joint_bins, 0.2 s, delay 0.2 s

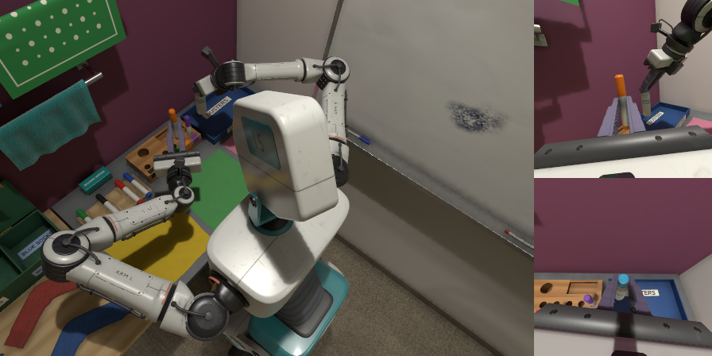R joints 118 56 -104 110 -112 73 -114, 596 -287 955, 70 -10 -71, -14 -99 0, 23. L joints 105 22 -114 124 -12 -62 -63, 513 -100 977, 77 -64 0, -64 -77 1, 17. Torso joints 203. Base. Camera -83 300 1799, 27 -46 -85, -78 -62 8

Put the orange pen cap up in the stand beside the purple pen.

128 128 128 128 128 128 128 0 116 117 127 106 119 134 132 0 128 128 128 128
